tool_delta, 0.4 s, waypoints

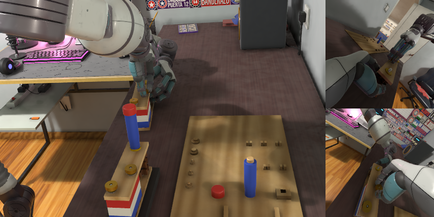R -111 524 1161, -2 100 0, 22 0 97, 15, tips 20 38 152, 34 73 155, 9 73 154. L -114 590 1266, -68 38 -63, -68 -1 73, 38, tips 21 -28 153, 29 -85 154, 5 -88 154. Base. Camera 634, -4 46 89, 100 10 0

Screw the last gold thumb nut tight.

R502500501499500553485t504510498i499494498m500497498 L499500500500500500485t501489498i500507499m500504499 B500500500
